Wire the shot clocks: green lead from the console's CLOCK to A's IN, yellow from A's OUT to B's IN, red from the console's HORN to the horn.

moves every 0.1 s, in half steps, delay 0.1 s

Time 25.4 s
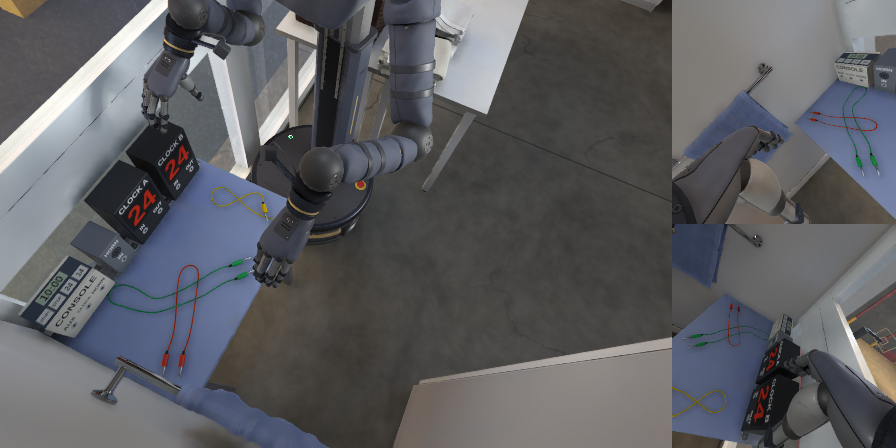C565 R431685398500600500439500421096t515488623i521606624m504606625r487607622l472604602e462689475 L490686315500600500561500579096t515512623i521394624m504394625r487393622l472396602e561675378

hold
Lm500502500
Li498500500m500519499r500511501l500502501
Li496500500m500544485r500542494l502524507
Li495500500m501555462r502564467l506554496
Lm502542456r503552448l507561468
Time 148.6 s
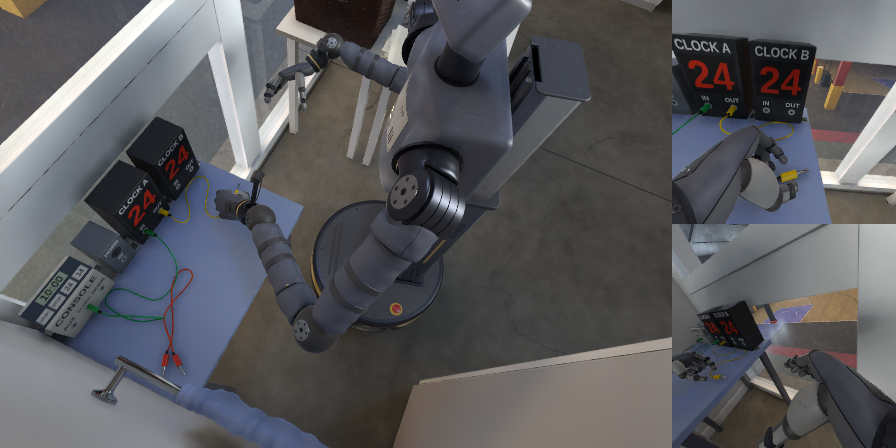C565 R487741458483558420402500521096t515488623i521606624m504606625r487607622l472604602e591721460 L454755384506577564600500490014t515474624i515432625m506457574r490459566l479461560e511701279

L492532503
L497522502
L500512500
hold
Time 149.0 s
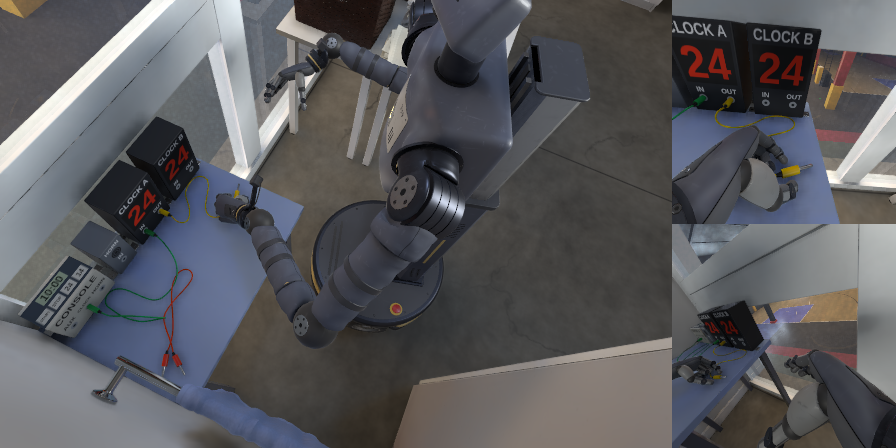C565 R487741458483558420402500521096t515488623i521606624m504606625r487607622l472604602e591722460 L453760384506576564600500490014t515474624i515432625m506457574r490459566l479461560e511703282

Lt500498500i501503500
Lt500493499i501507499m500500497r500500497l500500498
Lt500492498i501508498
Lt500492498i501508498m500500497l501500497
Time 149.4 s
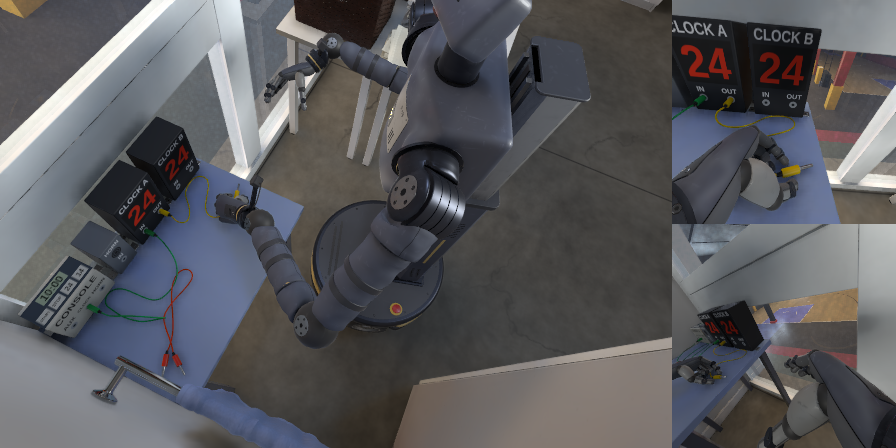C565 R487741458483558420402500521096t515488623i521606624m504606625r487607622l472604602e591722460 L453760384506576564600500490009t516471624i516436625m506457573r490459565l479460559e511703282

L500504500t500491498i501508498m500500497r500500497
Lm500500497l501500498
Lt499493498i500506498m500500497r500500497l500500498
Lt499493498i501507498m500500497r500500497l500500498
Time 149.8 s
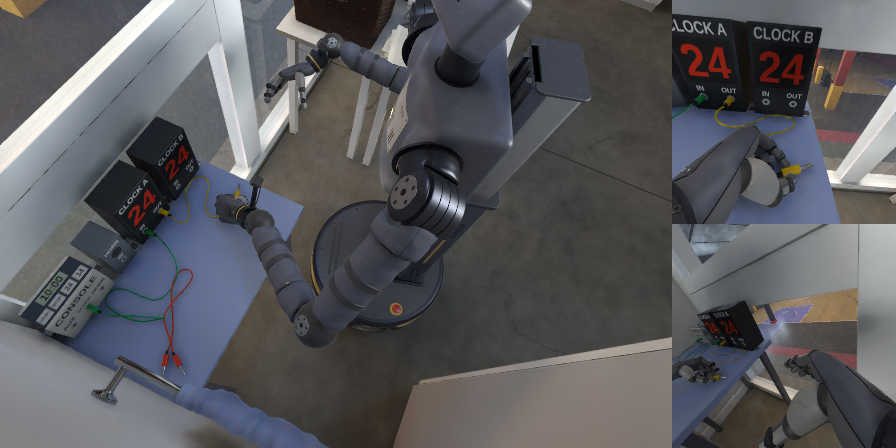C565 R487741458483558420402500521096t515488623i521606624m504606625r487607622l472604602e591722460 L453761384506576564600500490001t517465623i517442624m507457569r491460561l480460556e511703282

Lt499493498m500500497l500500498
Li501507498m500500497r499499497l500500498
Lt499492498m500500497l500499498
Lm500499498l500499498
hold
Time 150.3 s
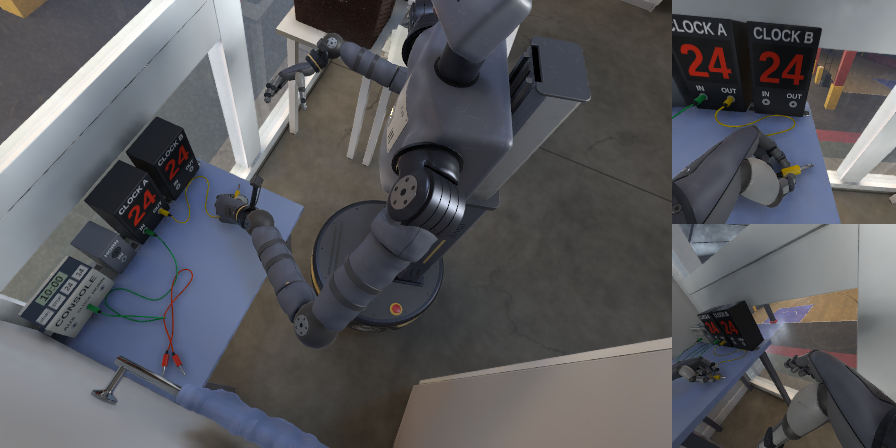C565 R487741458483558420402500521096t515488623i521606624m504606625r487607622l472604602e591722460 L453761384506576564600500490001t517465623i516442624m507457564r490459558l479460553e511703282

L500502500i501508498m500499499r500499499l500499499
L500492500
L500480500
L500468500t500493498i501507498r500499499
L500464500t500497499i500503499
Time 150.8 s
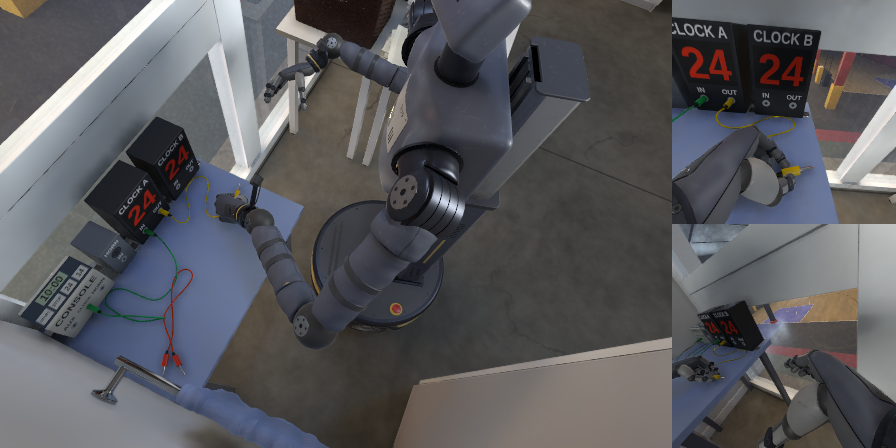C565 R487741458483558420402500521096t515488623i521606624m504606625r487607622l472604602e591722460 L453758384506577564600500490001t516465623i516442624m507455563r490458557l478459551e510702281

L500474500t500498500i500502500m500500501r500499500
Lm500500502r500500501l501500501
Lr500500502
Lt501496500i501504499m500500502
